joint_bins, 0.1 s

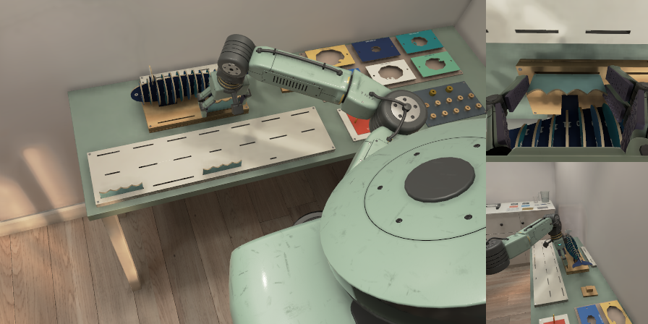R joints 56 99 -86 110 89 -83 56, 749 -1 43, 25 -1 -97, 1 100 0, 99. Torso joints 555. Base. Camera 48 266 971, 47 -24 -85, -31 -94 9

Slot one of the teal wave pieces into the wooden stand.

129 126 129 128 128 130 127 189 128 128 128 128
